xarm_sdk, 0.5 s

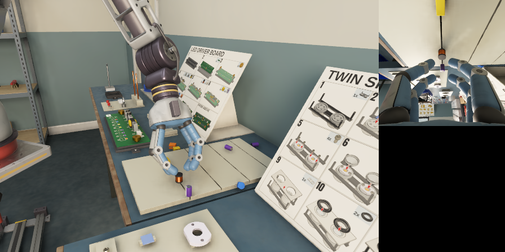R 390 -511 58, -36 -35 -86, 69 -72 1, 26, tips 18 -21 146, 18 21 147, -18 21 146, -18 -21 147. Base. Camera -45 -692 339, 87 32 -37, 35 -94 0
arm.set_servo_cartesian([389.9, -511.1, 58.3, 179.4, 30.3, 43.4])
arm.set_gripper_position(172)
arm.move_thumb(18.2, -20.8, 146.4)
arm.move_index(18.4, 20.8, 147.0)
arm.move_middle(-18.4, 20.8, 146.3)
arm.move_ring(-18.4, -20.6, 146.7)
base.move(0.0, 0.0, 0.0)

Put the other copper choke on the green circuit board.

arm.set_servo_cartesian([390.3, -511.4, 40.1, 179.9, 30.4, 43.7])
arm.set_gripper_position(175)
arm.move_thumb(18.2, -20.9, 146.5)
arm.move_index(18.4, 21.4, 147.1)
arm.move_middle(-18.4, 20.6, 146.3)
arm.move_ring(-18.4, -20.6, 146.3)
